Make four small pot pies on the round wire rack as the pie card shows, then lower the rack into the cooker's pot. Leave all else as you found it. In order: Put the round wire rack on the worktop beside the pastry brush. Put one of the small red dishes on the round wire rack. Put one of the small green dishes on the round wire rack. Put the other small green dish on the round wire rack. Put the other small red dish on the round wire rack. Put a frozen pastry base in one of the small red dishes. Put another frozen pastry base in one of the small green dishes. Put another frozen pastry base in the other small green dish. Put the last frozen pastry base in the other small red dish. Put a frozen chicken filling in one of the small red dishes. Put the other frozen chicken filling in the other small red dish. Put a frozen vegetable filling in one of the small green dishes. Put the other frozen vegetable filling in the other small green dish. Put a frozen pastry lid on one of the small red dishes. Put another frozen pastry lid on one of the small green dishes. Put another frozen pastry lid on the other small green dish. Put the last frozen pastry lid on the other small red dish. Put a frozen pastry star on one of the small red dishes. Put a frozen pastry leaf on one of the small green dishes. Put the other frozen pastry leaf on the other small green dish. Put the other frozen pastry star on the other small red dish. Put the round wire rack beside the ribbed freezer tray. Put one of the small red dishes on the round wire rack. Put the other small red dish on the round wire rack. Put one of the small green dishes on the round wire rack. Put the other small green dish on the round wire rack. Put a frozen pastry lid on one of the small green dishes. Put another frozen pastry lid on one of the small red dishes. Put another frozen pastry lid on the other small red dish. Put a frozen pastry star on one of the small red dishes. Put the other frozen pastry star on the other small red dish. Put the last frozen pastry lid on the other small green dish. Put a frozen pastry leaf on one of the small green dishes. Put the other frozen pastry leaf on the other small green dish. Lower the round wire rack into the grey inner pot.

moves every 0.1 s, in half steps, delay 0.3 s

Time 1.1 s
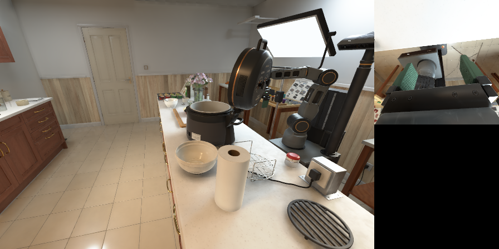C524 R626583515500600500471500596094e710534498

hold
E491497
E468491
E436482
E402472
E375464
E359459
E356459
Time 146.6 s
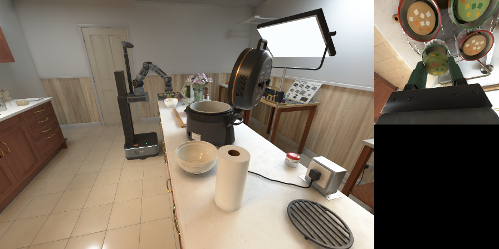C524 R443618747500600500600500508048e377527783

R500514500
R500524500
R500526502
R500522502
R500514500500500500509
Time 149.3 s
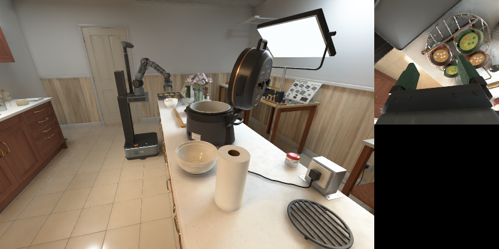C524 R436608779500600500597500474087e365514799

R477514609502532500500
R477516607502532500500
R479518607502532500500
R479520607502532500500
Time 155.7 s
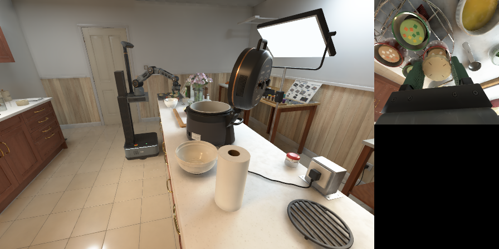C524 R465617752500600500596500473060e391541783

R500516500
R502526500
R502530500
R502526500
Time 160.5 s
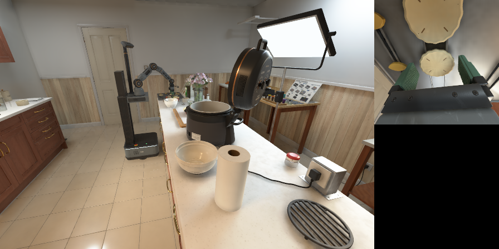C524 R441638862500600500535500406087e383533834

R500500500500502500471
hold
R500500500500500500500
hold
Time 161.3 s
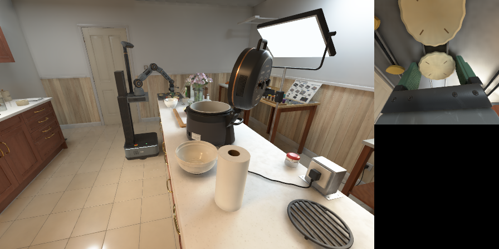C524 R441640863500600500534500406072e384533834

R500496500
R500480498
R501462492500502500500
R507446468500510500500
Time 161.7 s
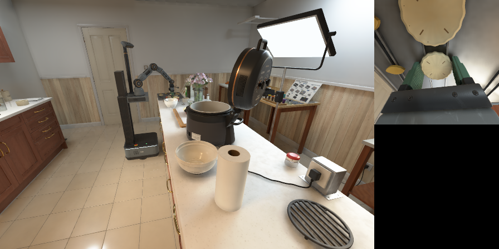C524 R441639863500600500534500406062e384533834

R513440445500518500500
R518444424500526500500
R518452412500530500500
R519458404500532500500
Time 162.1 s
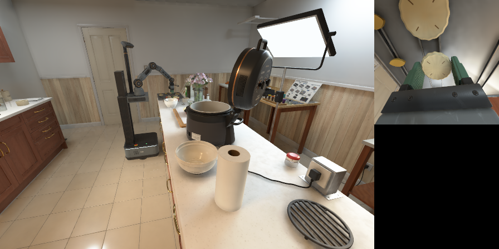C524 R443629856500600500528500404060e380528830

R521462401500532500500
R521468401498532500500
R521470401498532500500
R522472399500532500500
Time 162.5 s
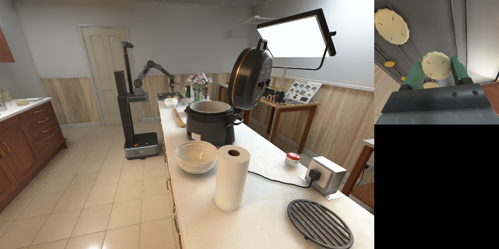C524 R447620837500600501505501400060e378523820

R522472399500532500500
R522474399498534500500
R520476399498534500500
R520480398500534500500
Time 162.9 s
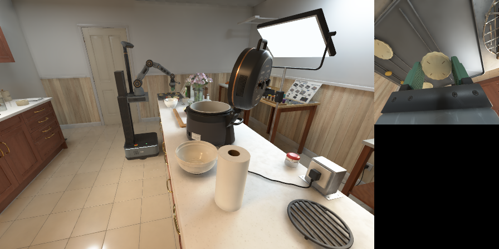C524 R451614816500600501481501402060e377521811

R522482397500534500500
R522488397500534500500
R522496399498534500500
R521512405498530500500
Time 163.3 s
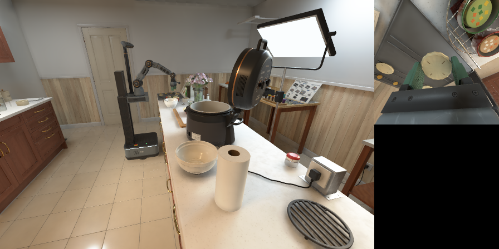C524 R455609794500600501457501410060e379523803

R519526416500526500500
R513538443500518500500
R505542471500510500500
R501528492
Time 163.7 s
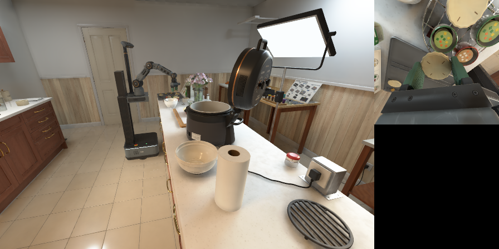C524 R460611774500600501438500421060e384529794

R500510500
hold
hold
R500500500
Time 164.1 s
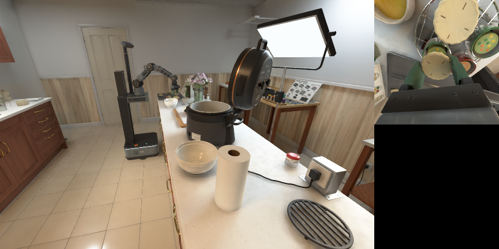C524 R460617770500600501435500424060e386532792

hold
R502506498
R502516498
R504526497
R502530498
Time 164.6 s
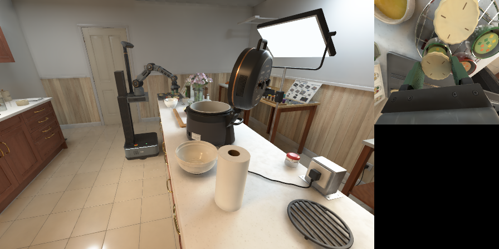C524 R460617770500600501435500424060e386532792

R502526498
R500518498
R500510500498500500517
hold
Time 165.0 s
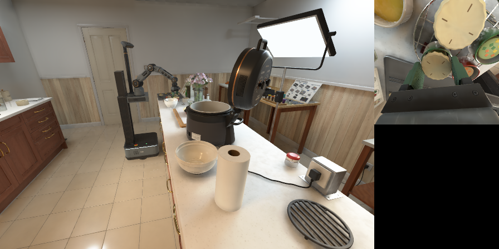C524 R461623770500600501435500424060e388534791

hold
R500500500
hold
hold
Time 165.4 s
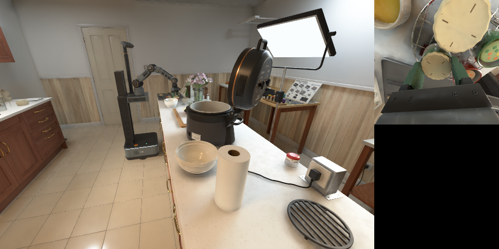C524 R461624770500600500435500424063e389535791

R500488500
R500464500
R497436505
R492418511500498498500
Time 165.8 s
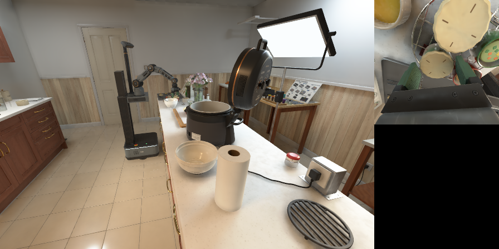C524 R461624770500600500435500424077e389534791

R477424530500492500510
R456448556500484500500
R445476576500480500500
R440498583500478500500
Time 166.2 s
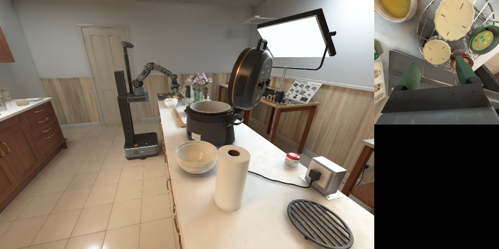C524 R459609772500600500437500423077e382527794

R438514583500476502500
R438524581502476502500
R438528581502478502500
R438530581500478500500
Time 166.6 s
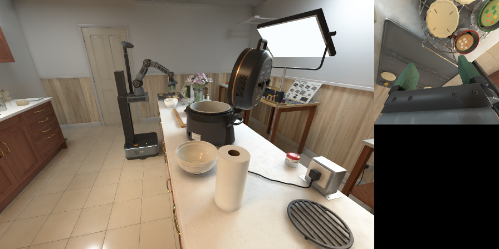C524 R446607789500600499450500413087e372518802

R440530581500478500500
R440530581500478502500
R440530581500478502500
R440530581502478500500
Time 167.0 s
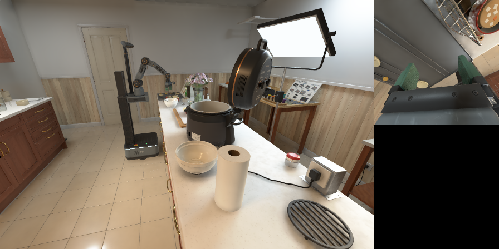C524 R434613806501600500465500406087e364514808

R440530581502478500500
R440528581500478500500
R440530581500478502500
R440530581502478502500
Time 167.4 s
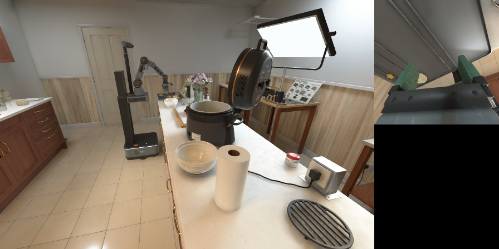C524 R421619823500600500481500402087e359512813

R442528580502478500500
R444528578500478500500
R450524567500480500500
R460520555502486502500
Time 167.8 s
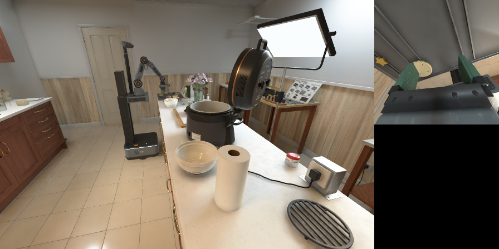C524 R408626841500600500497500400087e357511819

R475514536502492502500
R490506516
R499500504500498500500
hold
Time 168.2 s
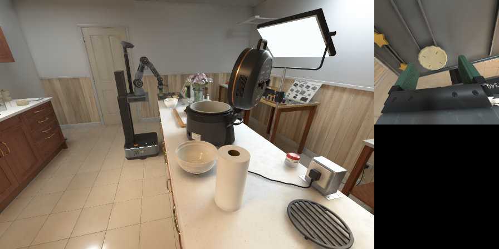C524 R399630852500600500508500400087e356512825

hold
R502516502
R503532504
R501540504
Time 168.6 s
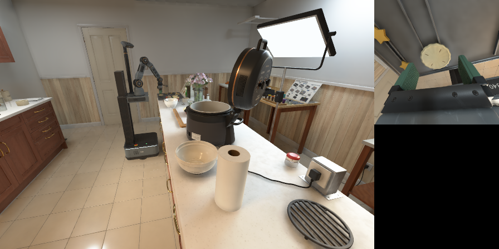C524 R399630853500600500509500400087e356512825

R500536502
R500526500
R500516500
R500508500
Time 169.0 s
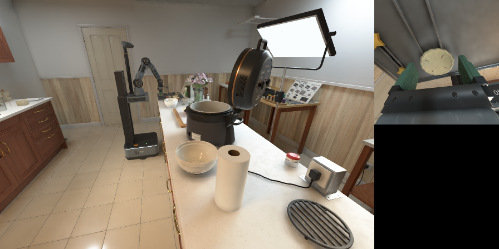C524 R399637853500600500509500400087e361515829

hold
hold
R500500500502500500471
hold
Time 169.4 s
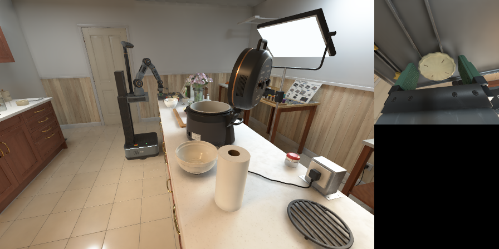C524 R399640853500600500509500400087e363517830

R500500500500500500500
hold
hold
hold
R500496498
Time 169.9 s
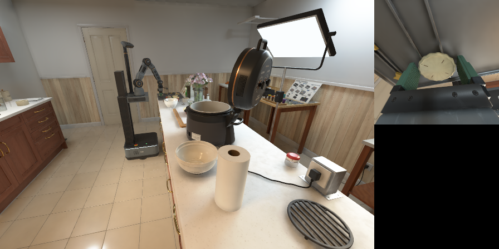C524 R399640853500600500509500400074e363516830

R500480498
R501460496
R507442481500504500500
R516432461500510500500
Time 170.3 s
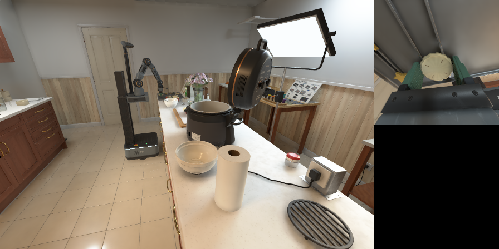C524 R399639853500600500509500400062e362516829

R526436437500514500500
R532446422500516500500
R537456413500518500500
R538464409498520500500
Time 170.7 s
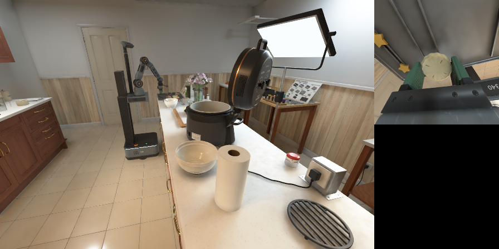C524 R402626848500600500504500400060e353510820

R540470406498520500500
R539476404498520500500
R541480402498520500500
R541484402498522500500
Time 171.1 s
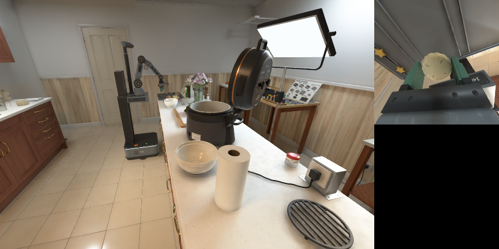C524 R409617829500600501491501400060e350509812

R541486402498522500500
R543486402498522500500
R543488402500520500500
R541490402500520500500
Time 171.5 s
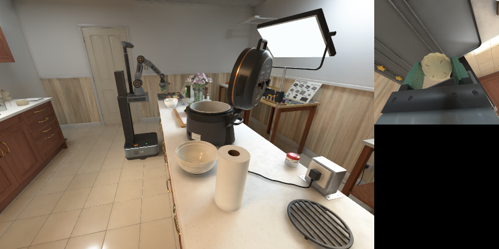C524 R417613809500600501476501403060e352509808

R541492402498520498500
R541492402498522498500
R543494402498522500500
R543498400498522500500
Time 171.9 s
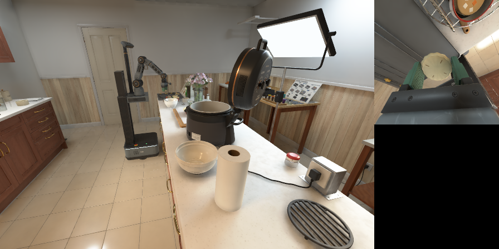C524 R426611789500600501461501408060e359512802

R543502402498520500500
R541506404500520500500
R538514407500520500500
R535522415498518498500
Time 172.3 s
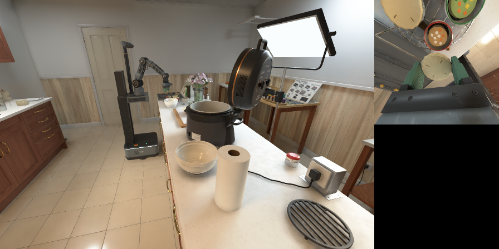C524 R434609768500600500447500415060e367517793

R525532441498512498500
R515538467500508500500
R508526487500504500500
R503510495
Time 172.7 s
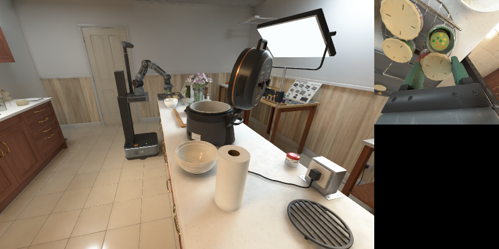C524 R442613750500600500437500423060e375524784

hold
hold
R502512498
R502524498
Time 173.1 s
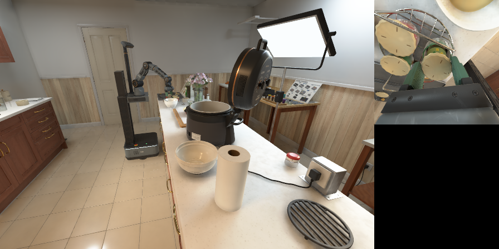C524 R443617747500600501435500424060e377527783

R502530498
R502528498
R500522500
R500514500498500500517
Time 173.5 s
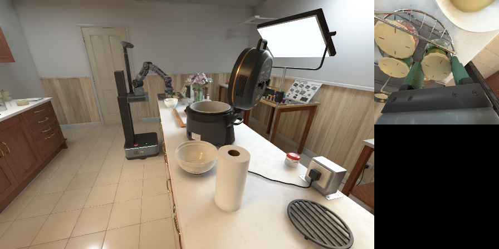C524 R443620747500600500435500424060e379528782

R500508500
hold
hold
hold
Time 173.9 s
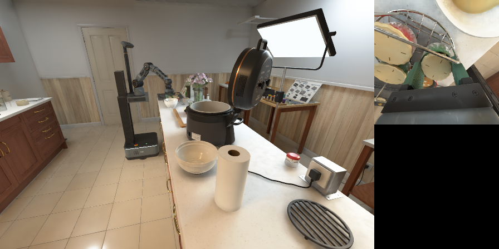C524 R443624746500600500435500424060e380530781

hold
R500494500
R500472500
R500446502
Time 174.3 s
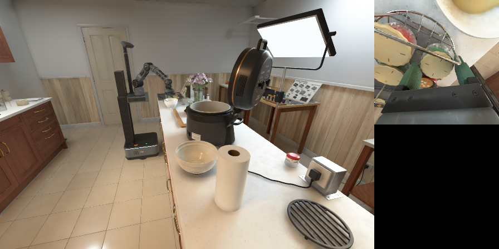C524 R443625746500600500435499424077e380530781

R501424516500498500500
R503414534502494500510
R510432563500488500500
R515460591500482500500
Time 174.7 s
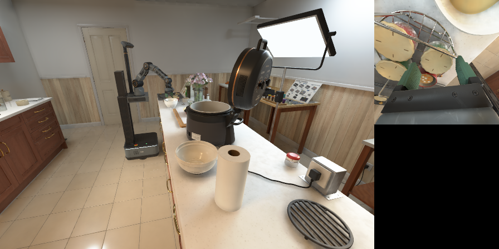C524 R443617747500600500435500424077e377526784

R517488607500480500500
R516500611500480500500
R516510611500478500500
R518516609502478500500
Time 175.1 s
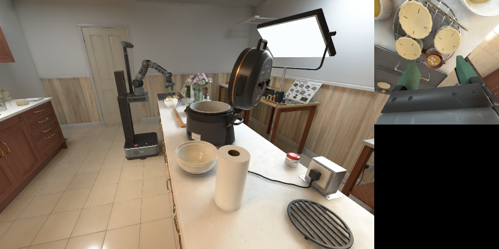C524 R446605762500600500443500418087e373520792

R518520609502480502500
R518520609502480500500
R518520609500480500500
R516520609500480500500
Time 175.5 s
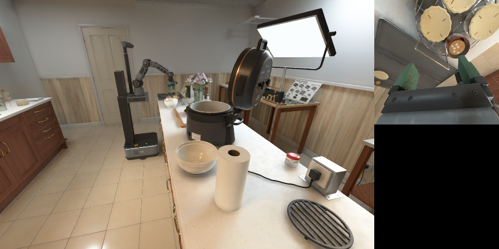C524 R449607785500600500456500410087e375520801

R516520609502480500500
R518520609502478500500
R518520609500478500500
R518522609500480500500
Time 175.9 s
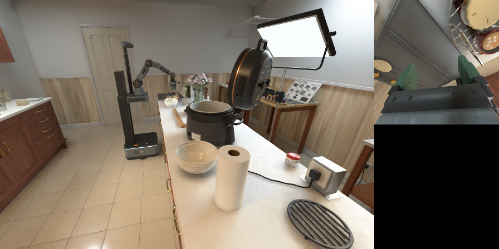C524 R453611808500600499470499405087e378522809

R516522609502480500500
R517522607502480500500
R517524607500480500500
R517528605500480500500
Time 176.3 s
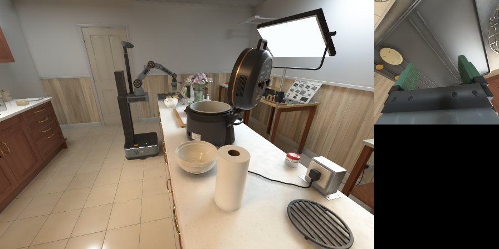C524 R457616831500600499485499401087e383527819

R514532601502480500500
R515538593502482500500
R512542571502486498500
R508542547502492498500
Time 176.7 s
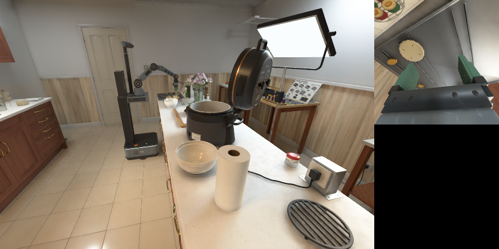C524 R460621854499600499500499400087e388536830

R504526522502496500500
hold
hold
hold
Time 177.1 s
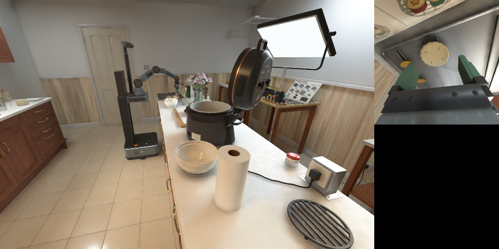C524 R462630867500600500508500400087e392545836

hold
R502516498
R502532498
R500540498
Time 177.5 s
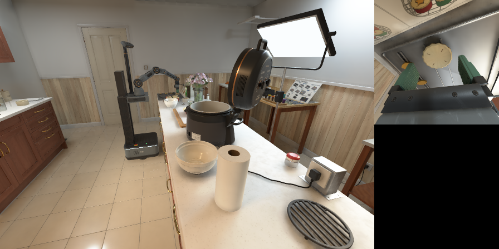C524 R462630867500600500509500400087e392545836

R500536500
R500528500
R500518500
hold
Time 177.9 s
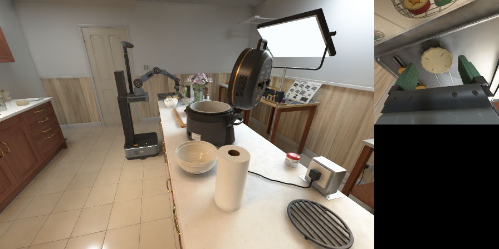C524 R463636867500600500509500400087e394548836

hold
hold
R500500500498500500471
hold
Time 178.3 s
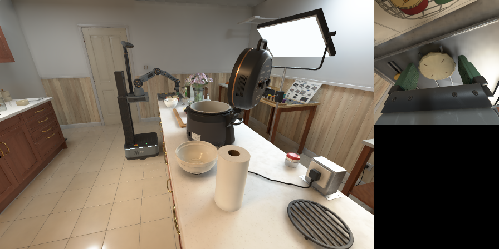C524 R462640867500600500509500400087e394549837

hold
hold
hold
hold
